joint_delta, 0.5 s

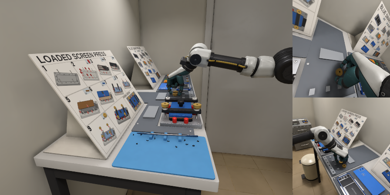R joints 52 32 52 9 -66 21, 613 -583 18, 2 -1 -100, 78 -63 2, 21, tips 15 22 125, 15 72 125, 6 43 75, -10 40 66, -22 39 60. Torso joints 273. Base. Camera 719 171 240, 5 -95 -31, -100 -4 -6

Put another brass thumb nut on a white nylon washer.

R497500500500503501490t500507500i500494500m500500500r500500500l500500500 B500500500
